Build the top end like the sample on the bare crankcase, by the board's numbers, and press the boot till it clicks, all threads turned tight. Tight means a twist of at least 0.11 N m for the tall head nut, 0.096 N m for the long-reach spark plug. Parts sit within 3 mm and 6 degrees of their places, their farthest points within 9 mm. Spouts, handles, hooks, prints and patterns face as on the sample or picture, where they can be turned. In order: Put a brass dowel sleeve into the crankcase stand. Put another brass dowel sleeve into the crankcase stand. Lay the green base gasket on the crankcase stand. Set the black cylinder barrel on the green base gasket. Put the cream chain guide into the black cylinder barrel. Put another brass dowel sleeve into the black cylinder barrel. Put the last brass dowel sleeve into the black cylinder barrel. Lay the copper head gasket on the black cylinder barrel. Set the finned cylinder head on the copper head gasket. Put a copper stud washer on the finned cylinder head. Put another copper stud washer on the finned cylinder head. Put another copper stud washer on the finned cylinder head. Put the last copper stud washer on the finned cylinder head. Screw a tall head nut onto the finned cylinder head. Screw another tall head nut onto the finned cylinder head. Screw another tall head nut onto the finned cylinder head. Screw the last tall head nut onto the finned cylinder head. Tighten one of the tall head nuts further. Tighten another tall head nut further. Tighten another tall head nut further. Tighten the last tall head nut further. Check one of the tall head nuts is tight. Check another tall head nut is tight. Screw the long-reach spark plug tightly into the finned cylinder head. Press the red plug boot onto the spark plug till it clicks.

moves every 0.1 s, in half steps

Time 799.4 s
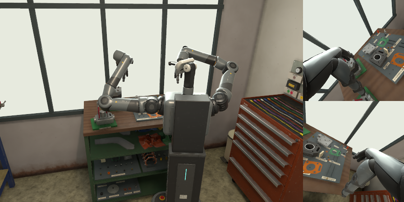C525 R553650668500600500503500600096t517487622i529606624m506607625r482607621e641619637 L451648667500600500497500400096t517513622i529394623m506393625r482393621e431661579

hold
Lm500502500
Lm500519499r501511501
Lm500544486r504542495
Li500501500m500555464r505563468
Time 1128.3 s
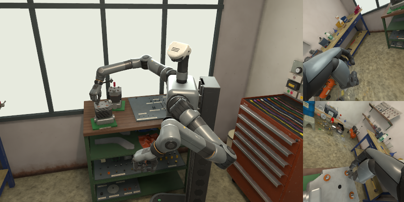C525 R401687636499600499463498407002t516533623i524558625m506545564r487542557e493618670 L496668435500600500597500475010t518472607i526435609m506456575r487460567e586668459

R502504501498500499500t503517494i498483493
R502506501t503518494
R501506503i498482493
R500508500t505517495
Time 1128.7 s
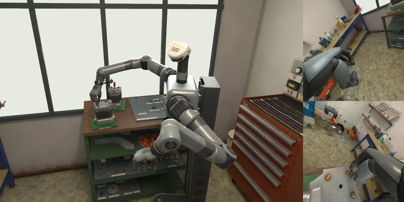C525 R402689636499600498463498407001t515534623i524557625m506545564r486543557e493619670 L496668435500600500597500475010t518472607i526435609m506456575r487460567e586668459

R500508500499500502500
R500508500
R502508501
R500506500
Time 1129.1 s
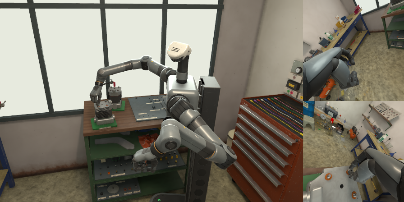C525 R402690636498600497463497407001t515533623i524557625m506545564r486543557e493620670 L496668435500600500597500475010t518472607i526435609m506456575r487460567e586668459

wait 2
R500502500t503509498i499491497
R500500500t500501500i500500501
Rt500499500i500501500
R502502501t500499500i500501500
R515504499503500499500t500498500i500502499
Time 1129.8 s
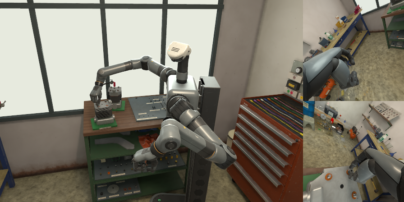C525 R402690636498600498463497407004t515531624i525559626m506545564r486543557e493620670 L496668435500600500597500475010t518472607i526435609m506456575r487460567e586668459

R525506500505500498500t500498499i500503499
R513502513t501495499i500506499m500499504r500499504
R492500525503500499500t502497500m500499507r500499505
R467500516t502499500i500503500m500499507r500499505e468506476
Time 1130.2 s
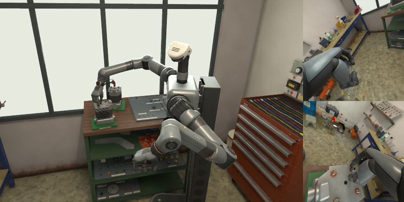C525 R404691638500600500463500407011t515527623i525566625m506544567r487542560e494619671 L497668435500600500597500475010t518472607i526435609m506456575r487460567e586668459

R451500502m500500506r500499505
R461502484i500495499m500500504r500499504
R487504470m500500503r500499504
R519498470
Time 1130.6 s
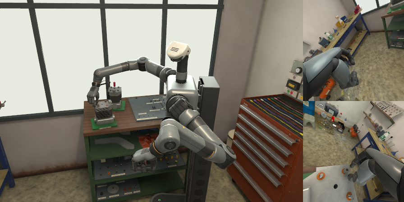C525 R397691635500600500463500407009t517528623i525564625m506544574r487541565e488621666 L496668435500600500597500475010t518472607i526435609m506456575r487460567e586668459

R545496480
R548496502
R542498514t505504500
R514498528t504504500
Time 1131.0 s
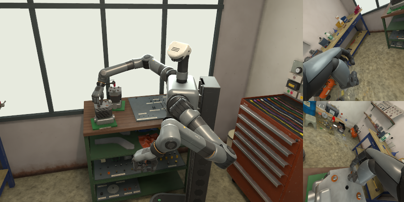C525 R406691635499600501463500407010t516527623i525564625m506544574r487541566e495618672 L496668435500600500597500475010t518472607i526435609m506456575r487460567e586668459

R483500532t501501500e488506492
R457502519e465510473
R449502501t499500500
R460502486
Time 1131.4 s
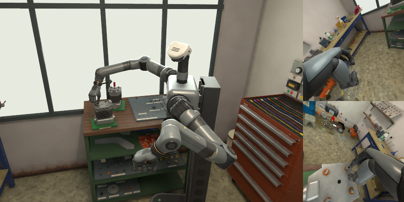C525 R398691638500600500463500407009t517529623i525565625m506544574r487541566e490620668 L496668435500600500597500475010t518472607i526435609m506456575r487460567e586668459

R487504470
R519498470
R543496479
R549496500
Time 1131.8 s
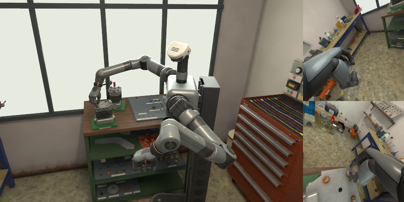C525 R401691634499600501463501407012t512526624i525564625m506544574r487541566e491619669 L496668435500600500597500475010t518472607i526435609m506456575r487460567e586668459

R544498515t505503500
R514498528t504504499
R483500532t501501500e486506491
R458502517e464514475
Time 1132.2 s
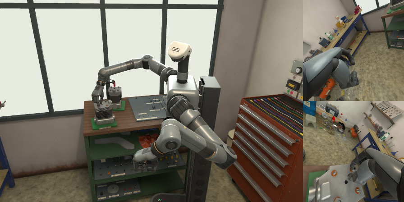C525 R404691638500600500463500407010t517529623i525566625m506544574r487541566e495618671 L497668435500600500597500475010t518472607i526435609m506456575r487460567e586668459

R449502500e457514466
R460504486
R487502470
R519498470
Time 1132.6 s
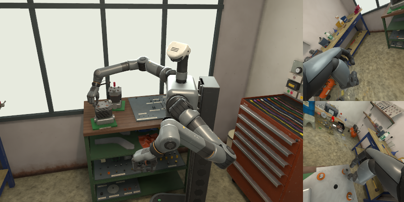C525 R398691634500600500463500407009t517528624i525564625m506544574r487541566e488620666 L496668435500600500597500475010t518472607i526435609m506456575r487460567e586668459

R543496479
R549496500
R544498515
R514500528t504505499
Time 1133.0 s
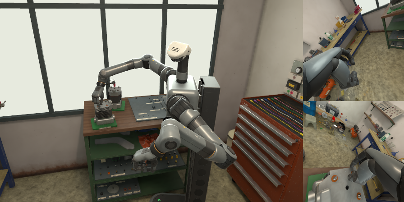C525 R406691635499600501463500407010t516527624i525564625m506544574r487541566e496618672 L496668435500600500597500475010t518472607i526435609m506456575r487460567e586668459

R483500532t501502500
R457502519e467510474
R449502501t499500500
R460502486
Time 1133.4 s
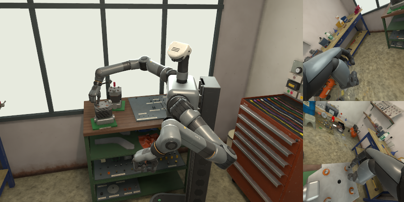C525 R398691638500600500463500407009t517529624i525565625m506544574r487541566e490620668 L496668435500600500597500475010t518472607i526435609m506456575r487460567e586668459

R487502470
R519498470
R543496479
R549496500t501500500
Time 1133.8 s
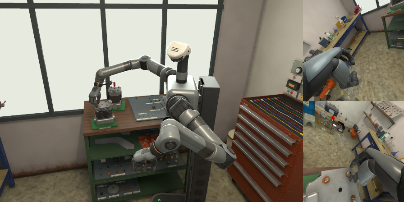C525 R402691634499600501463501407013t512524624i525564625m506544574r487541566e491619669 L496668435500600500597500475010t518472607i526435609m506456575r487460567e586668459

R544500515t506503500
R514500526
R483500532t501501500e486506491
R457502519e467510474
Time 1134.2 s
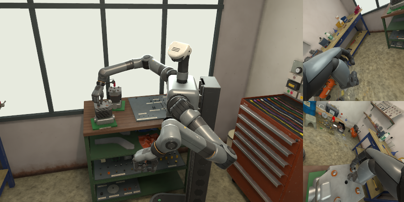C525 R404691638500600500463500407010t517528624i525566625m506544574r487541566e495618671 L497668435500600500597500475010t518472607i526435609m506456575r487460567e586668459

R449502501
R460502486
R487502470
R519498470
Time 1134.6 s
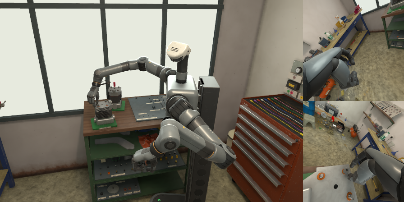C525 R398691634500600500463500407009t517528624i525564625m506544574r487541566e488620666 L496668435500600500597500475010t518472607i526435609m506456575r487460567e586668459

R543496479
R549496498
R544498515e532484524
R514498528t503505499
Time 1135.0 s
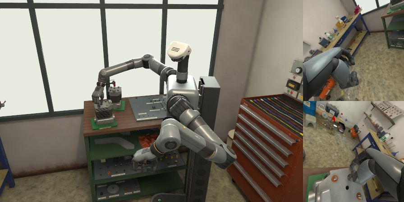C525 R407691636499600501463500407010t517528624i525564625m506544574r487541566e495617672 L496668435500600500597500475010t518472607i526435609m506456575r487460567e586668459

R481500531t501502500
R457504519
R449504501
R462502487t500499500
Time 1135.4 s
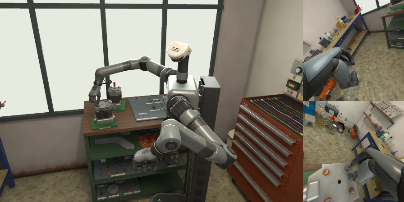C525 R398691638500600500463500407009t517529624i525565625m506544574r487541566e490620668 L496668435500600500597500475010t518472607i526435609m506456575r487460567e586668459

R487502470
R519498470
R543496479e530476523
R549496500e537476528
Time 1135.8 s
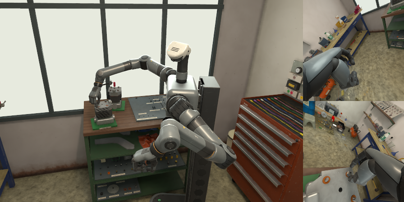C525 R402691634499600501463501407013t513524624i525564625m506544574r487541566e491618669 L496668435500600500597500475010t518472607i526435609m506456575r487460567e586667459

R544498513t504504499
R514498526t503505499
R483500532t501502500
R457504519
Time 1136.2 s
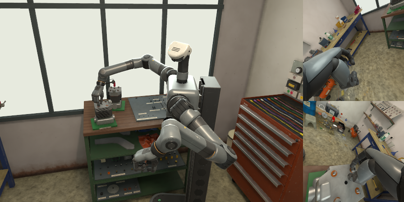C525 R404691638500600500463500407009t517529623i525566625m506544574r487541566e495618671 L497668435500600500597500475010t518472607i526435609m506456575r487460567e586668459

R449504501t499500500
R460502486
R487502470
R519498470e513480506
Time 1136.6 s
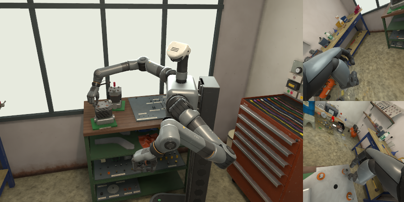C525 R398691634500600500463500407008t517529623i525564625m506544574r487541566e488621666 L496668435500600500597500475010t518472607i526435609m506456575r487460567e586668459

R545496480
R549496500t501500500
R544498513t506503500
R514498526t505504500
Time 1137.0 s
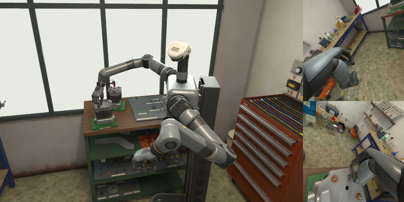C525 R406691636499600501463500407009t517528623i525564625m506544574r487541566e495617671 L496668435500600500597500475010t518472607i526435609m506456575r487460567e586667459

R483500532t501501500
R457502519
R450502504
R463502504
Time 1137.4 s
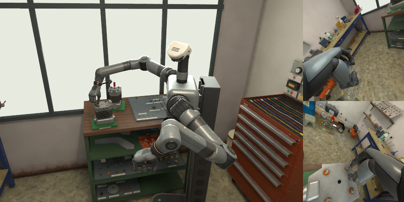C525 R399690638500600500463500407010t517529623i525566625m506544574r487541566e490620668 L496668435500600500597500475010t518472607i526435609m506456575r487460567e587667459

hold
hold
hold
hold
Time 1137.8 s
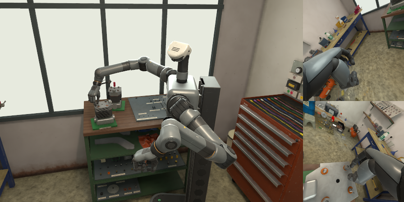C525 R398691639500600500463500407009t517529623i525564625m506544574r487541566e489621667 L496668435500600500597500475010t518472607i526435609m506456575r487460567e586667459

hold
R496502499
hold
hold
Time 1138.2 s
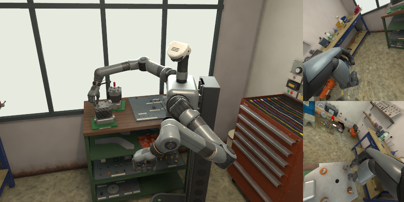C525 R398691638500600500463500407009t517529623i525564625m506544574r487541566e489621667 L496668435500600500597500475010t518472607i526435609m506456575r487460567e586667459

hold
R498500482
R498500468e496488492
R517500468
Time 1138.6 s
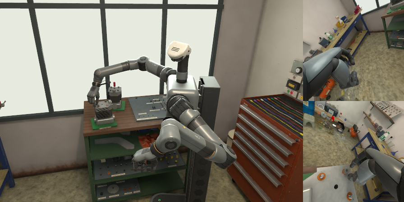C525 R398691634500600500463500407009t517529623i525564625m506544574r487541566e488620666 L496668435500600500597500475010t518472607i526435609m506456575r487460567e586667459

R541498480
R551498500
R545500516
R516498527t506505499
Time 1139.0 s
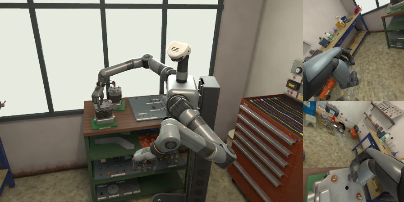C525 R406691635499600501463500407010t516527624i525564625m506544574r487541566e495617671 L496668435500600500597500475010t518472607i526435609m506456575r487460567e586667459

R483498530t501502500
R458502517
R449504501t499500500
R460502486
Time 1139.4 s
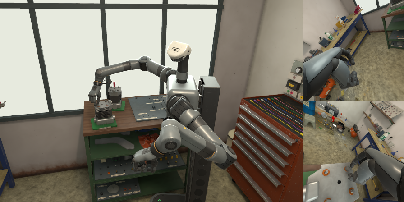C525 R399691638500600500463500407009t517529624i525565625m506544574r487541566e490620668 L496668435500600500597500475010t518472607i526435609m506456575r487460567e587667459

R487502470e484496484
R519498470e511482506
R543496479e532476524
R549496500
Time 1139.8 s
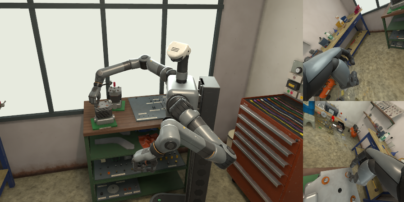C525 R401691633499600501463500407011t511526623i525564625m506544574r487541566e491618668 L496668435500600500597500475010t518472607i526435609m506456575r487460567e586668459

R545498516t506503500
R516498527t506505500
R483500530t502502500
R458502517t500501500
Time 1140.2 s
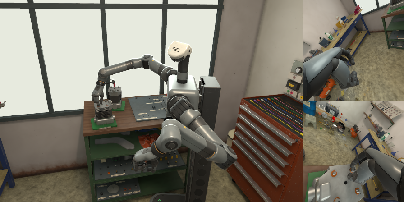C525 R404691638500600500463500407009t518529624i525566625m506544574r487541566e494618671 L497668435500600500597500475010t518472607i526435609m506456575r487460567e586668459

R449504501t499500500
R460502486
R487502470
R521498469e512482508
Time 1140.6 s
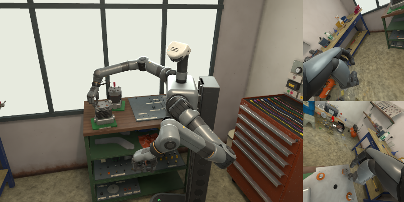C525 R398691634500600500463500407008t517529624i525564625m506544574r487541566e488620666 L496668435500600500597500475010t518472607i526435609m506456575r487460567e586668459

R546496478e530474523
R549496500t501500500
R544498515
R514496526t505505499
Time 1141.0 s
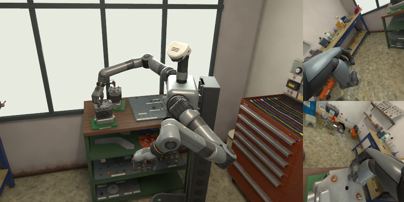C525 R406691636499600501463500407010t517528624i525564625m506544574r487541566e495616671 L496668435500600500597500475010t518472607i526435609m506456575r487460567e586668459

R483500532t501502500
R457502519
R449504501t499500500
R463504485
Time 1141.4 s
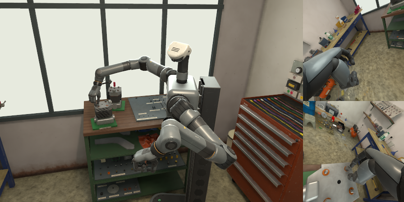C525 R399691638500600500463500407009t517529624i525566625m506544574r487541566e490620667 L496668435500600500597500475010t518472607i526435609m506456575r487460567e586668459

R490502469e484494486
R519496470
R543496479
R549498500
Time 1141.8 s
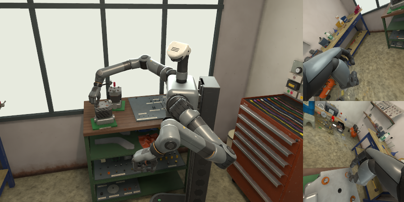C525 R401691633499600501463500407011t511526623i525564625m506544574r487541566e491618668 L496668435500600500597500475010t518472607i526435609m506456575r487460567e586667459

R545500516t507502500
R516498527t506505500
R485500531t502502500
R458502517t500501500
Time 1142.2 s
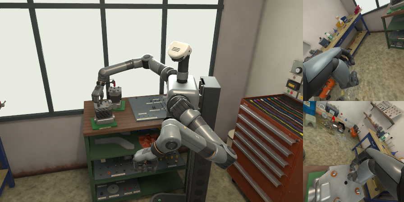C525 R405690638499600500463500407009t518529624i525564625m506544574r487541566e494618671 L497668435500600500597500475010t518472607i526435609m506456575r487460567e586667459

R449504501t499500500
R460504486e465510471
R487502470e484494484
R519496470
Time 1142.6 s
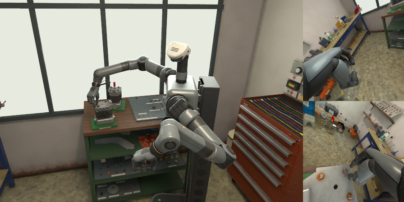C525 R398691634500600500463500407008t517529624i525564625m506544574r487541566e488619666 L496668435500600500597500475010t518472607i526435609m506456575r487460567e586668459

R543496479
R547498499
R538500513t507503500
R509500511t507505499
